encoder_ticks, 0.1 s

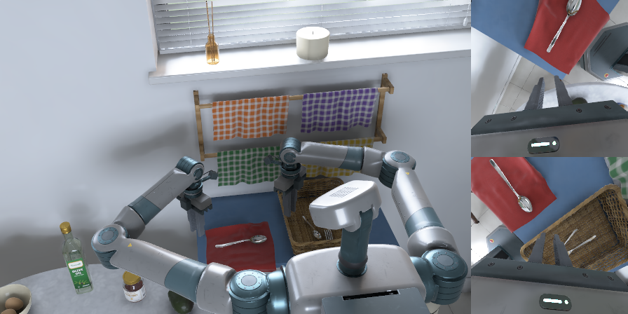R joints 91 10 -85 85 90 -95 31, 619 39 124, 0 0 -100, 70 -71 0, 22. L joints 85 60 -76 109 91 -100 -2, 560 369 132, 0 0 -100, -77 -64 0, 26. Torso joints 610. Base. Camera -752 311 1364, 81 -5 -58, -10 -99 -5
3083,2158,1079,3016,3074,968,2397,22,3018,2730,1185,3285,3081,908,2029,26,610,0,0,2048

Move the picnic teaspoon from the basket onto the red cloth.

3078,2200,1081,3037,3071,966,2484,22,3017,2730,1185,3285,3081,908,2029,26,610,0,0,2048
